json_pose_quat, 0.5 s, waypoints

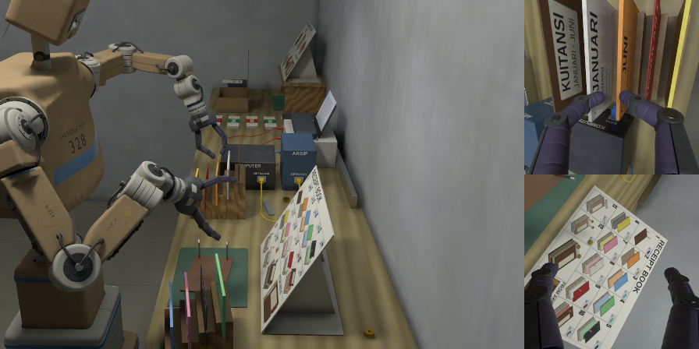R 444 -48 232, 71 50 -50, 25 48 84, 126, tips 0 -74 146, 0 74 147. L 395 472 189, 41 -12 -90, -91 -7 -41, 17, tips 0 17 146, 0 -16 146. Base. Camera 510 -1379 859, 2 93 -37, 100 -1 2
{"right": {"position": [0.444, -0.048, 0.232], "rotation": [0.284, 0.300, 0.813, 0.410], "gripper": 0.126, "thumb": [0.000, -0.074, 0.146], "index": [0.000, 0.074, 0.147]}, "left": {"position": [0.395, 0.472, 0.189], "rotation": [0.100, -0.704, 0.676, -0.196], "gripper": 0.017, "thumb": [0.000, 0.017, 0.146], "index": [0.000, -0.016, 0.146]}, "base": [0.000, 0.000, 0.000]}

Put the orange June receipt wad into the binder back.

{"right": {"position": [0.445, -0.047, 0.231]}, "left": {"position": [0.394, 0.472, 0.152], "index": [0.000, -0.016, 0.147]}}
